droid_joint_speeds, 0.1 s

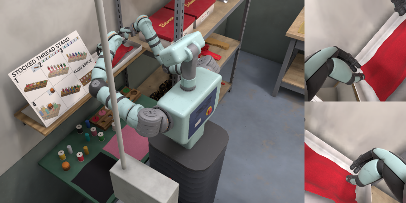R joints 56 17 10 94 62 -120 55, 598 -208 499, 22 25 -94, 97 1 24, 15, tips 13 26 105, 18 53 105, 3 53 106. L joints 91 21 -56 73 79 -105 95, 583 -40 498, 14 -1 -99, -99 4 -14, 13, tips 13 -27 105, 18 -53 105, 3 -53 105. Torso joints 401. Base. Camera -525 885 1544, 45 -55 -71, -79 -62 -2

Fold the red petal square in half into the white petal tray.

[-0.04, -0.02, 0.03, 0.20, -0.01, -0.05, 0.04, 0.82, 0.000, 0.000, 0.000, 0.000, 0.000, 0.000, 0.000, 0.000, 0.000, 0.01, 0.08, 0.00, 0.23, -0.01, -0.11, 0.14, 0.83, 0.000, 0.000, 0.000, 0.000, 0.000, 0.000, 0.000, 0.000, 0.000, 0.001, 0.000, 0.000, 0.00]
